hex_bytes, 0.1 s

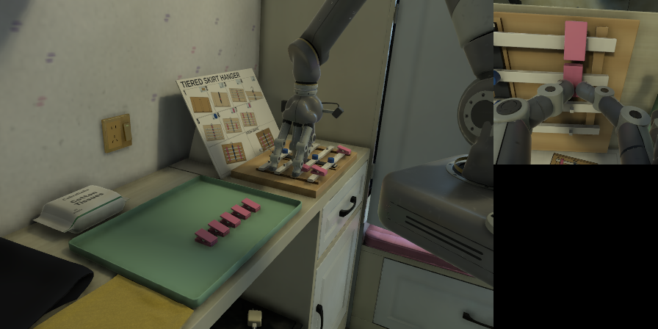R 158 343 1001, 1 100 1, -51 1 -86, 1, tips 0 -14 176, 30 101 173, 0 10 178, -30 110 169. Base. Camera 418, 1 34 94, 100 -2 0

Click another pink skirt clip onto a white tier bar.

7FE7F97CE800800800FFF8007CD80C8008637D58008418198008377D3800800800
